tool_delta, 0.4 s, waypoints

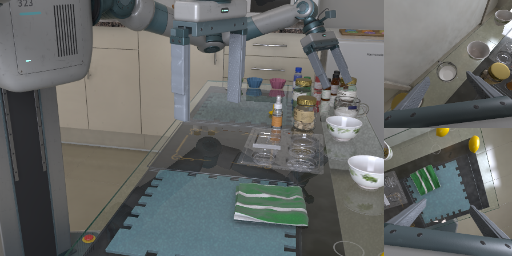R 31 205 688, 0 100 0, -65 0 -76, 128. L 464 324 1334, 36 82 -45, -78 -1 -63, 109. Camera 1189, 0 34 94, 100 -1 0

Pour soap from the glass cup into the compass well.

R500500500500500500500 L501497510501500500500
